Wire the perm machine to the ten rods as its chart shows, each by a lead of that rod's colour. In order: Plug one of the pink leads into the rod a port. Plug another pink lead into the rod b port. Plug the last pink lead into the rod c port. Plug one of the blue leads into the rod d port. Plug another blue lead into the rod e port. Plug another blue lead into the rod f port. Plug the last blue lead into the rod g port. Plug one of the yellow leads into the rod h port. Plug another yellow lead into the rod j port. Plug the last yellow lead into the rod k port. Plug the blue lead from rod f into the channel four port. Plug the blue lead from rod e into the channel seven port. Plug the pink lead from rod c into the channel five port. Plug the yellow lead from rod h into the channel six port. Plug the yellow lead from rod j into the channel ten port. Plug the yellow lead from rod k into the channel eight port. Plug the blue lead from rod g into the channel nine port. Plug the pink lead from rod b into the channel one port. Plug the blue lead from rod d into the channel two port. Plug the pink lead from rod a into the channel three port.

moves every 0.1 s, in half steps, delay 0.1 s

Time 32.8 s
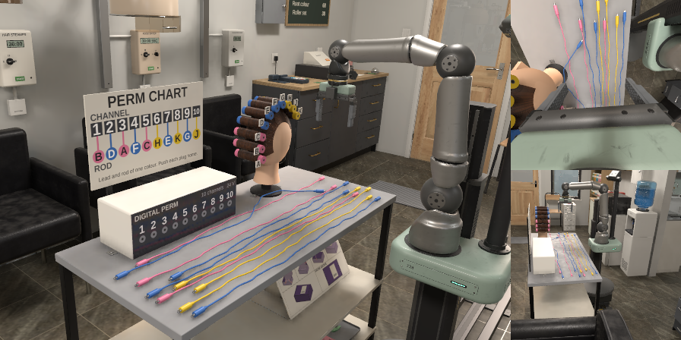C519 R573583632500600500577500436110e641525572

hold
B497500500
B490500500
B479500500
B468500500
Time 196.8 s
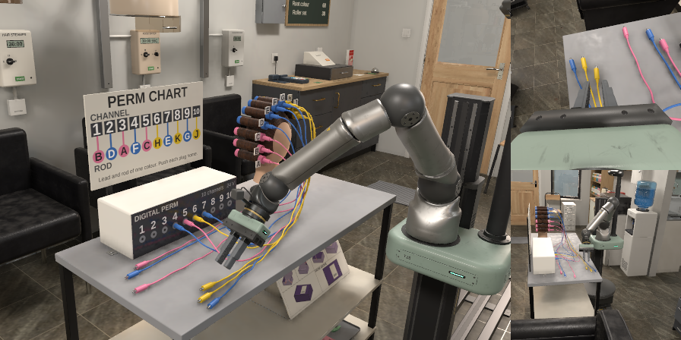C519 R487644496448571452432500573022e586547509

R467524474500498500500
R476524478500498500500
R485522486
R493520495
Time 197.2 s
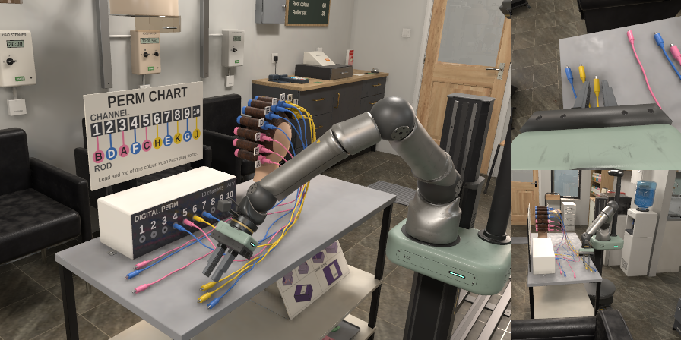C519 R481649490449571451431500572022e581553507

R496514499
R498514500
R500510500
hold
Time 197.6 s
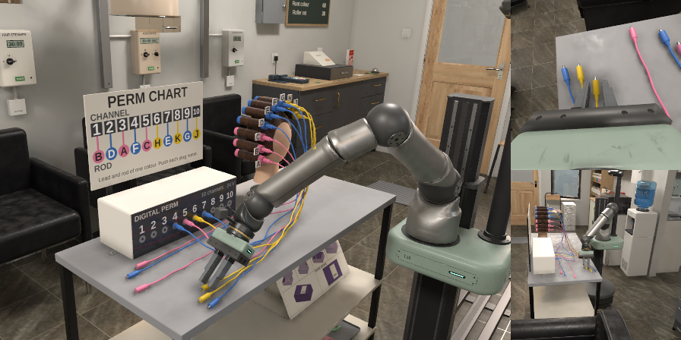C519 R480653490449571451431500572022e580555507

hold
R500500500500500500478
hold
hold
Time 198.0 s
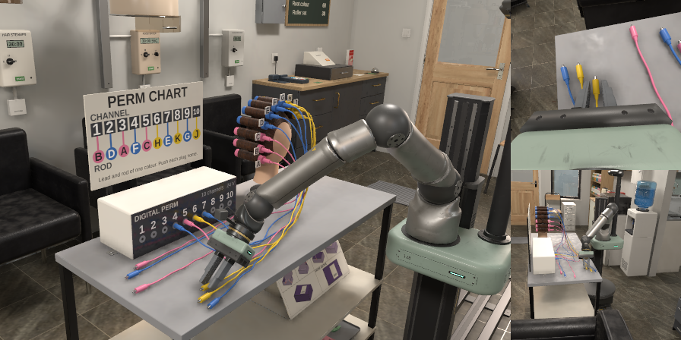C519 R480653490449571451431500572012e580555507

hold
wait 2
R500482500500506500500
R500460502500514500500
R503440508500522500500
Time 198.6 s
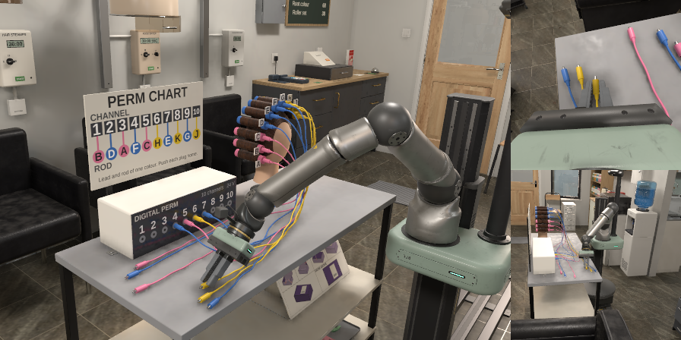C519 R480648490447571454434500576012e583552507

R503434518500528500500
R511442537500534500500e547458504
R516458556500536500500
R522476573500536500500
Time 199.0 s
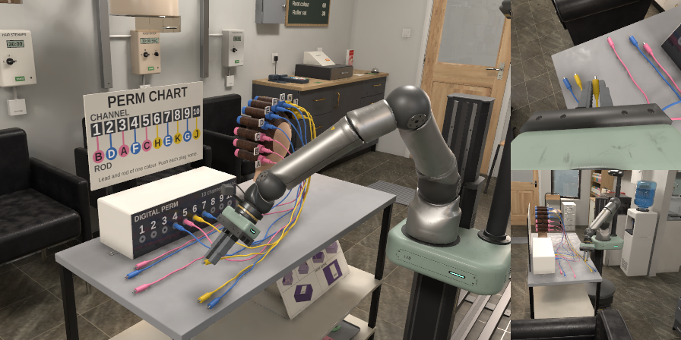C519 R482636498437571468455500589012e593543508

R526492589500536500500
R530500596502536500500
R530500598502536500500
R530500598500536500500
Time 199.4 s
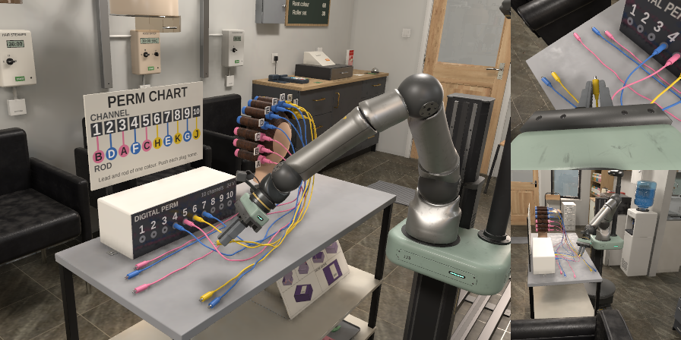C519 R488635519431571487481500598012e598537510

R530500596500534500500
R530500598502536500500
R530500598500536500500
R530500598500536500500
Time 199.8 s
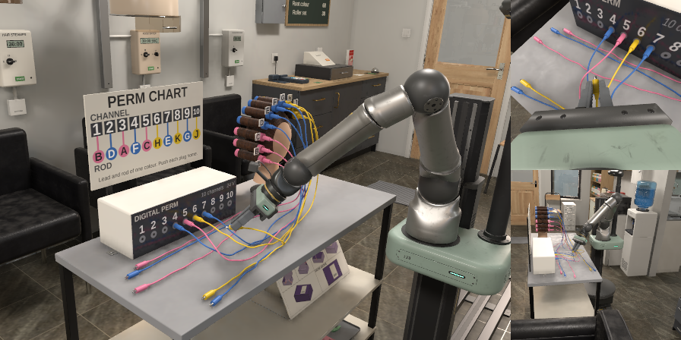C519 R495635540429571505508500600012e601535511

R530500598502536500500
R530500598502536500500
R530500598500536500500
R526502597500536500500
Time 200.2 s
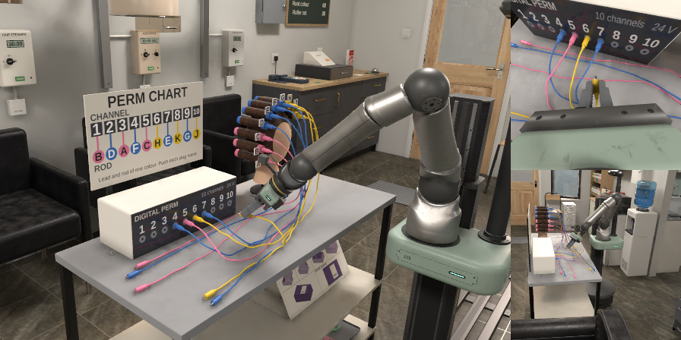C519 R502635562434571525535500594012e600535512

R521506590500536500500
R500516579502534500500
R482524566502530500500
R476526545500524500500
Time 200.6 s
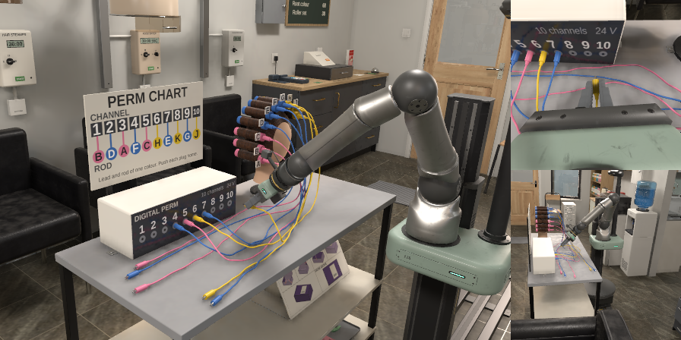C519 R502638580442571541557499582012e592538515

R479520528500516500500
R488512512500508500500
hold
hold
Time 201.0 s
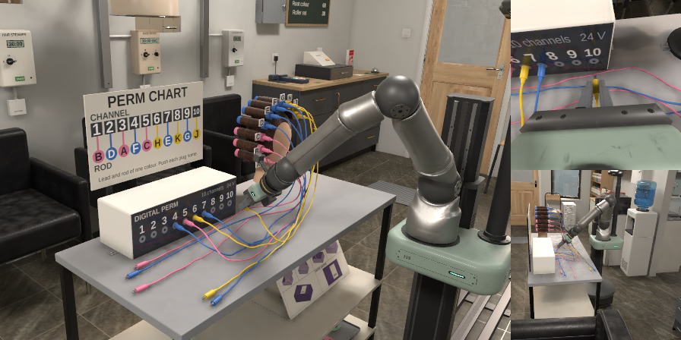C519 R500641584446571545564500577012e587541517

hold
hold
R487500508
R475500519
R472502523
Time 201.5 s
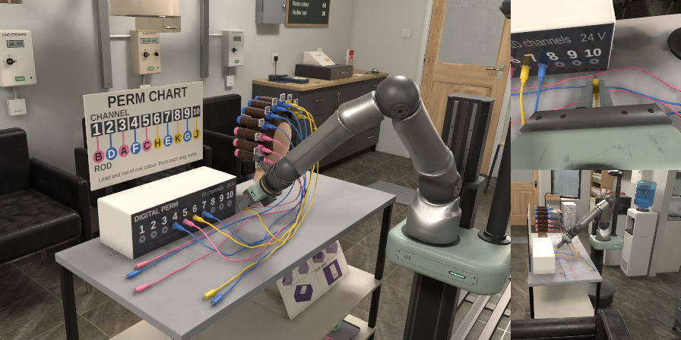C519 R498641585446571545564499577012e585541519

R475500521
R481500516
R486500511
R487498508
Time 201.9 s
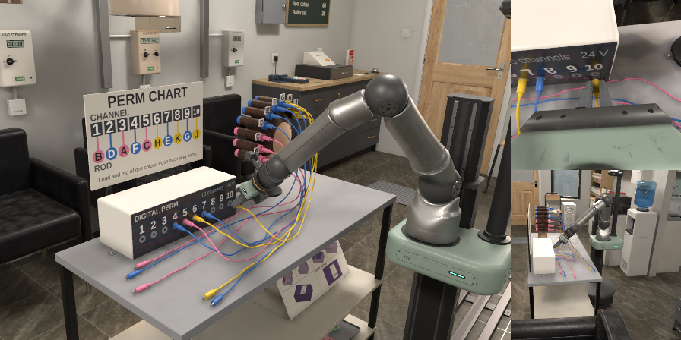C519 R493641589446571545564500577012e581541524

R486498511
R484498513
R482498513
R482498513
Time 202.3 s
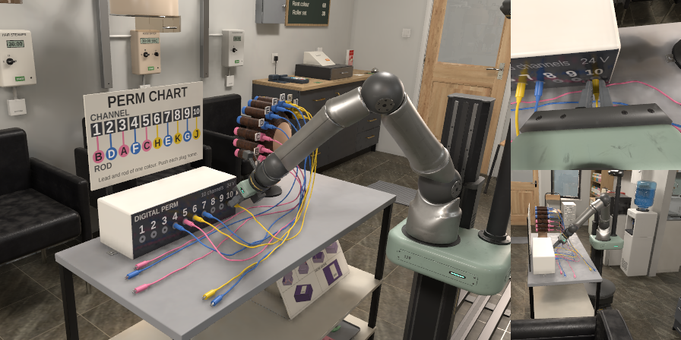C519 R491641591446571545564499577012e580540529

R489498508
R494498503
R502498498
hold
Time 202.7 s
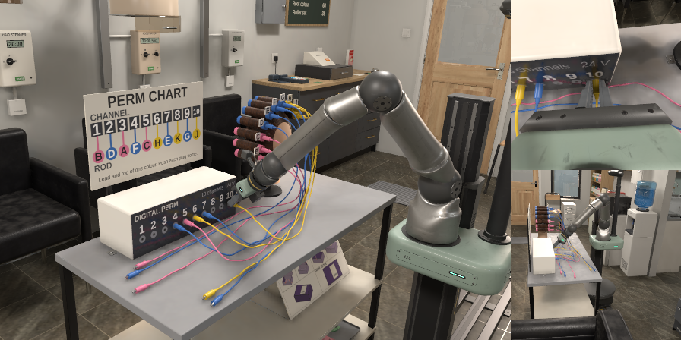C519 R491641591446571545564500577012e580540527

hold
R502498498500500500510
hold
hold
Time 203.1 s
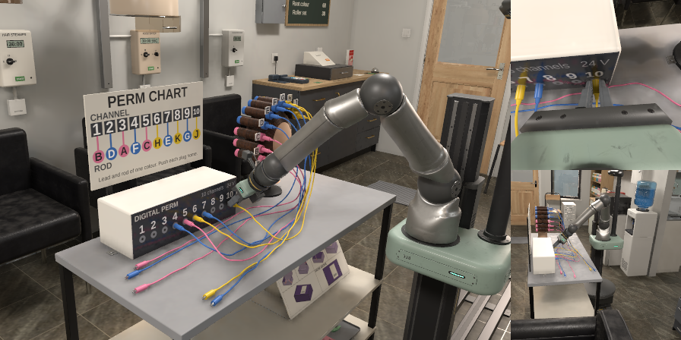C519 R491641591446571545564500577022e580541526

hold
R502498500
R513486492
R525470479
